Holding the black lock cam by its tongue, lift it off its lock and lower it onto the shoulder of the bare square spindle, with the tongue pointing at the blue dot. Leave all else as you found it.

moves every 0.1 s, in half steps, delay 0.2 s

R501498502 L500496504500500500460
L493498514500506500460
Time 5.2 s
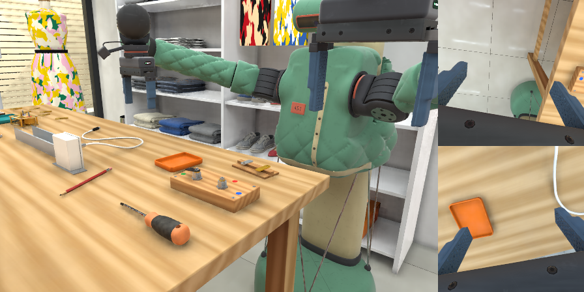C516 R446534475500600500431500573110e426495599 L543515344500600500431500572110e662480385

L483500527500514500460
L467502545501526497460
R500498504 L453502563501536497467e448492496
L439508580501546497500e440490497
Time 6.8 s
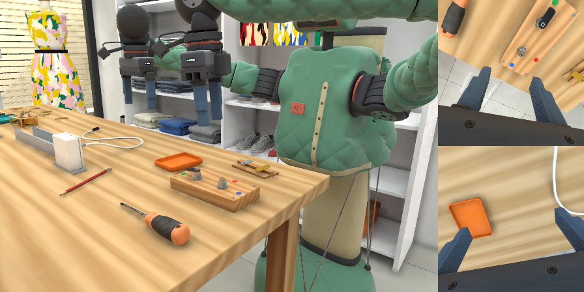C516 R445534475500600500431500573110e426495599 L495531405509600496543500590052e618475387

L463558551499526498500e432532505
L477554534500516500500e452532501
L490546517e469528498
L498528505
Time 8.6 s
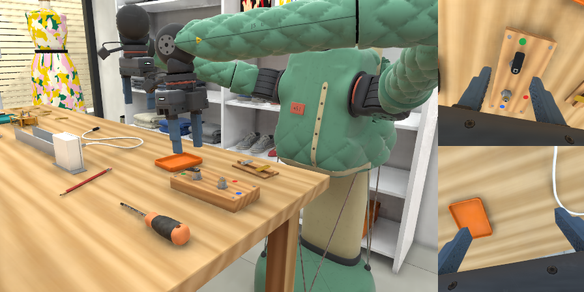C516 R445534475500600500431500573110e426495599 L484549420509599493564500577041e601481389

L505538507e485522495
L503536503e486518497
L503530503
L503524501500502500500
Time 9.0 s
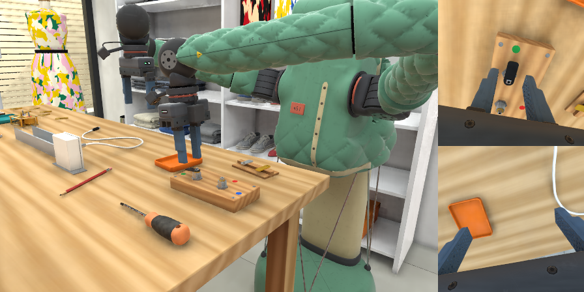C516 R445534475500600500431500573110e426495599 L485557422509599493565500576033e600484388

L503518501
L503514501
hold
hold
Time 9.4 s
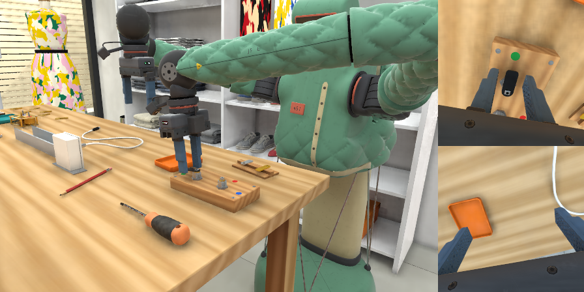C516 R445534475500600500431500573110e426495599 L485562422509599493565500576033e599486387

L504496498501500502467
hold
hold
L503498501
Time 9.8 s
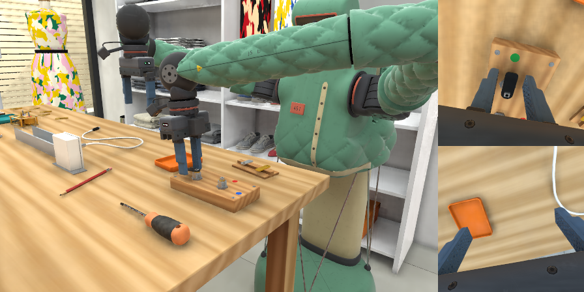C516 R445534475500600500431500573110e426495599 L485563422508599493565500576026e599487387

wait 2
L503494501505500507500
L503488501512500512500
L503478501512500512500
L503472501508498509500
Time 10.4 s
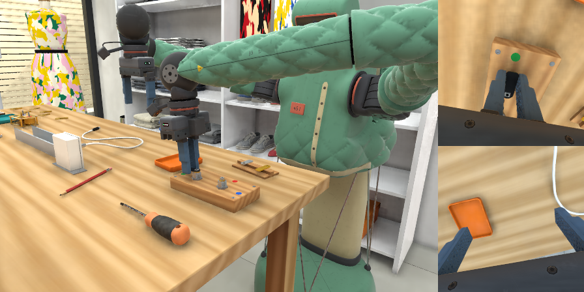C516 R445534475500600500431500573110e426495599 L485563422507600494565500576015e600487387

L503472501504488505500
L504478498502474504500e499492503
L507480495500456500500e496486506
L511478491500444500500e502484506
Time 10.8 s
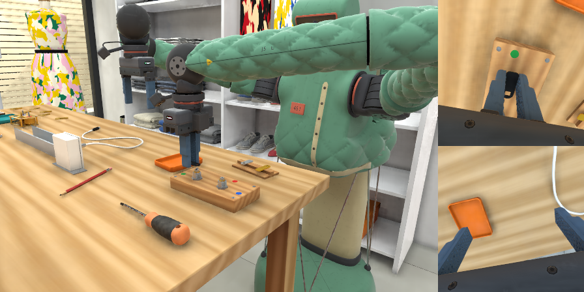C516 R445534475500600500431500573110e426495599 L485558422500600500563500578015e605488385

L517478489500432500500e504486505
L518478486500426500500e510482504
L521482487500422500500e509482505
L520484485500420500500e510482504
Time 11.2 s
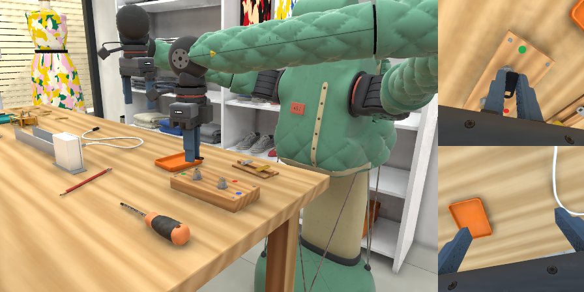C516 R445534475500600500431500573110e426495599 L486555421500600500530500595015e607484386

L522486484500420500500e510484504
L522486484500424500500e510484504
L522488484500424500500e509486505
L521488482500422500500e509486505
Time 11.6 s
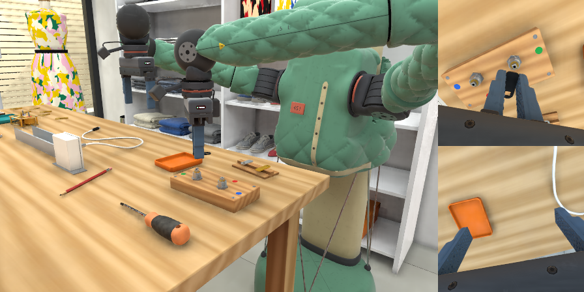C516 R445534475500600500431500573110e426495599 L490552418500600500475500597015e612478387

L521490482500420500500e509484507
L522490484500420500500e509482507
L522492484498422501500e509484507
L523492482498422501500e509484507
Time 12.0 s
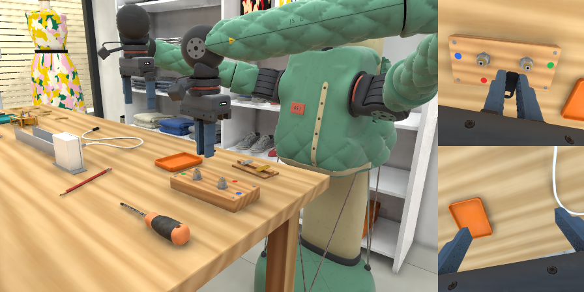C516 R445534475500600500431500573110e426495599 L494550414500600500428500569015e616473388

L523492484500422500500e505486507
L522492484500422500500e507484506
L522496484500422500500e505484507
L522498484500424500500e506484508
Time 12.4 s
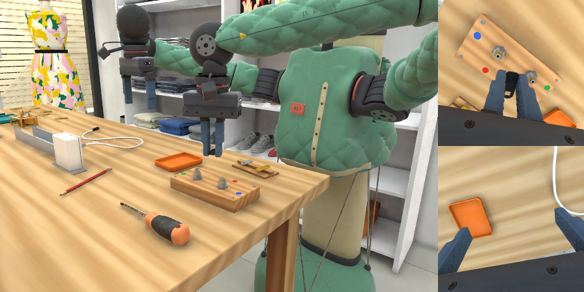C516 R445534475500600500431500573110e426495599 L498549411500600500402500520015e621468390

L522496484500422500500e507490506
L521498482500424500500e509516490
L523502482500432500500e509522485
L523506482500442500500
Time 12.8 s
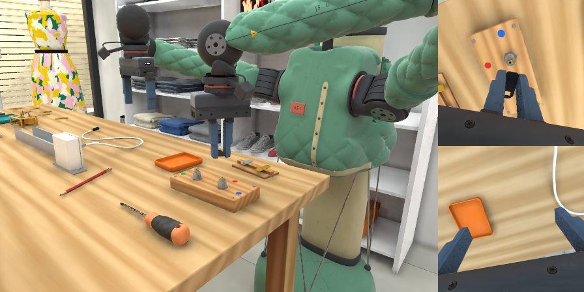C516 R445534475500600500431500573110e426495599 L502549407500600500406500465015e625464392

L517506489498456501500
L512508493498468501500
L507508497500482500500
L506506498
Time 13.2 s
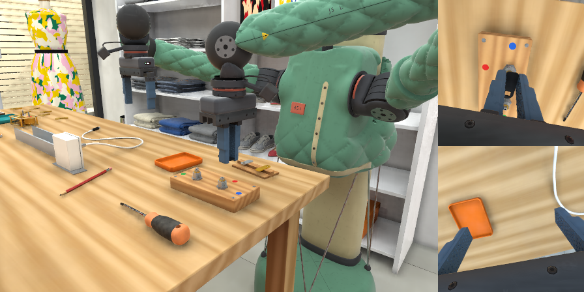C516 R446534475500600500431500573110e426495599 L506550404500600500429500430015e629465391

hold
L503500501
hold
hold
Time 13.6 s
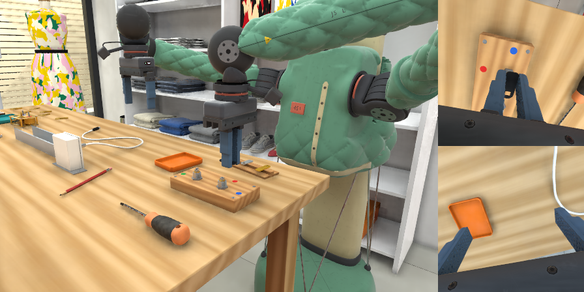C516 R445534475500600500431500573110e426495599 L507552403500600500435500424015e629466390

hold
hold
L501498502
L500498504
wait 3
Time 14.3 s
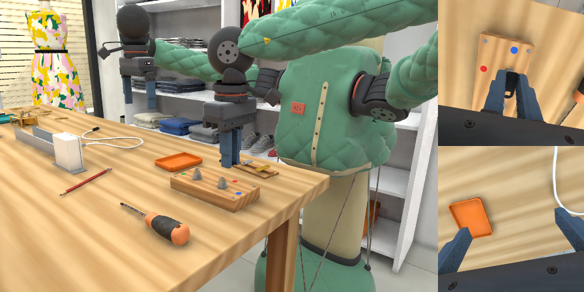C516 R446534475500600500431500573110e426495599 L506552403500600500435500424015e629466390

L501510502
L499524503
L501532502e476514495
L501530502
L503522501
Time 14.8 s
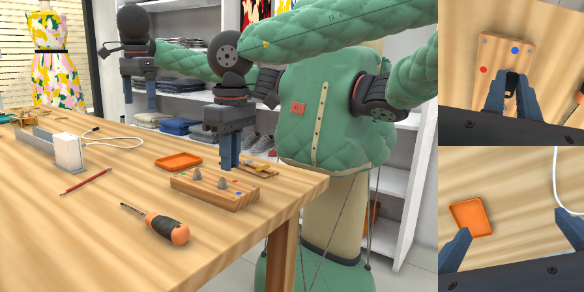C516 R446534475500600500431500573110e426495599 L506555404500600500435500424015e628467390

L503516501
L503510501
L501506502500498500500
L500502500
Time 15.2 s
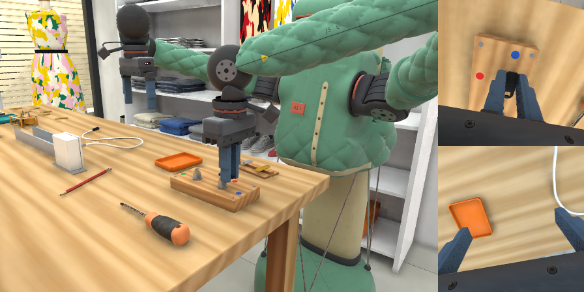C516 R446534475500600500431500573110e426495599 L506560404500600500435500424015e627468389

L502502499
L503502501
L503504501
L501504502
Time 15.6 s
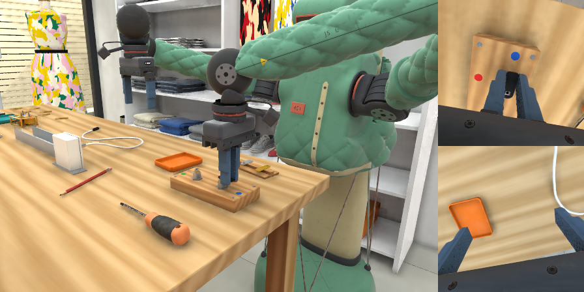C516 R446534475500600500431500573110e426495599 L506561404500600500435500424015e627468389

hold
L501498502
hold
hold
L503498501500500500518
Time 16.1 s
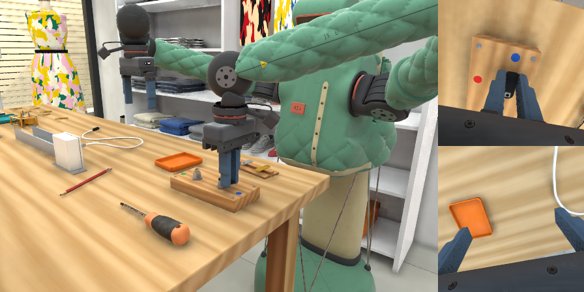C516 R446534475500600500431500573110e426495599 L506562404500600500435500424015e626469389

hold
hold
hold
L501490502500500500511
L501476502
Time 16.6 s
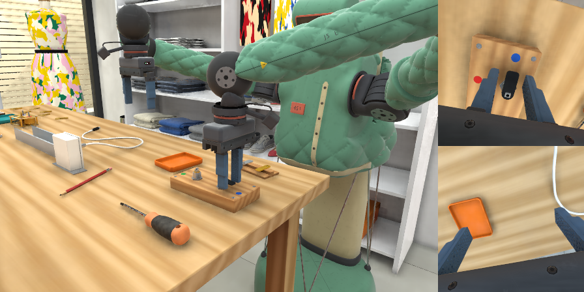C516 R445534475500600500431500573110e426495599 L506563404500600500435500424033e626469389

L501454502500500500522
L501430502e500482511
L496414506501500502524e497476514
L491406510e492472517
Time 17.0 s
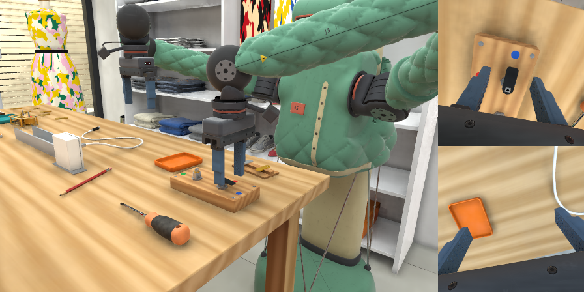C516 R446534475500600500431500573110e426495599 L506558404501600500435500424064e627468389

L490416513500500500524e483476516
L488436512
L492462508
L497482503
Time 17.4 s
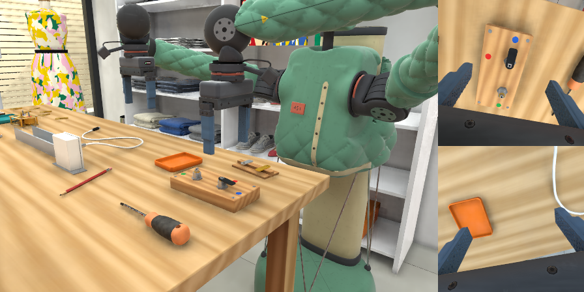C516 R446534475500600500431500573110e426495599 L504541405500600500435500424109e629461393

hold
hold
L503496501
hold
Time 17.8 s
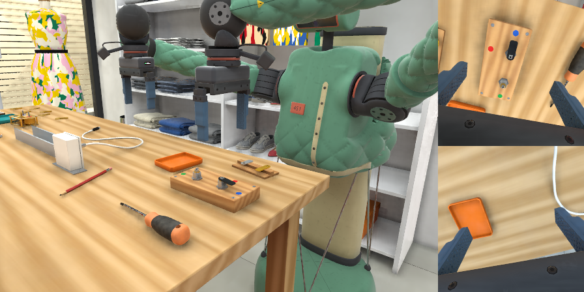C516 R445534475500600500431500573110e426495599 L503536406500600500435500424110e628459394

hold
hold
hold
hold
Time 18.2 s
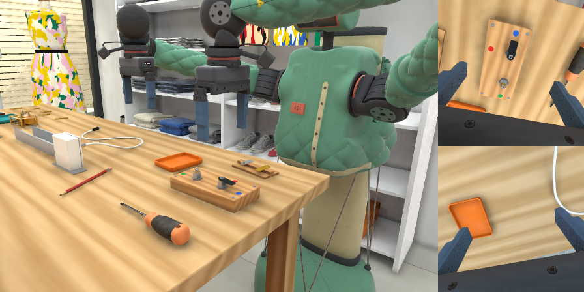C516 R446534475500600500431500573110e426495599 L503536406500600500435500424110e628459394

hold
hold
hold
hold
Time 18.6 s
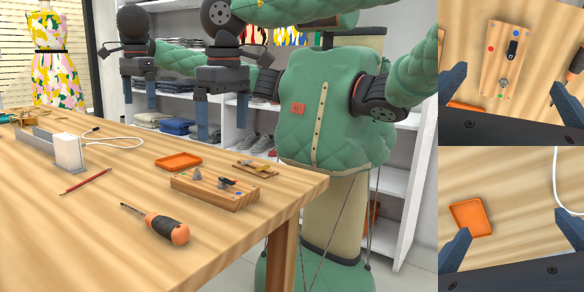C516 R445534475500600500431500573110e426495599 L503536406500600500435500424110e628459394

done
